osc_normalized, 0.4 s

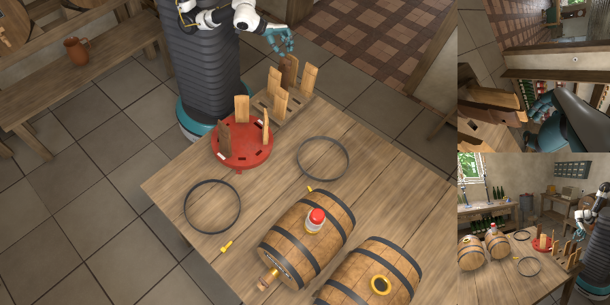R 527 -197 1009, 68 -19 -71, 27 96 1, 26, tips 15 26 124, 24 67 125, 6 67 126, -10 40 66, -22 39 59. Base. Camera 875 -1169 1909, -30 43 -85, 87 50 -5

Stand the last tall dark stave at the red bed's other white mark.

[0.001, 0.001, -0.098, 0.000, 0.000, 0.000, 0.46, 0.000, 0.000, 0.000, 0.000, 0.000, 0.000, 0.000, 0.000, 0.000, 0.000, 0.000, 0.000, 0.000, 0.000, 0.000, 0.000, 0.000, 0.000]
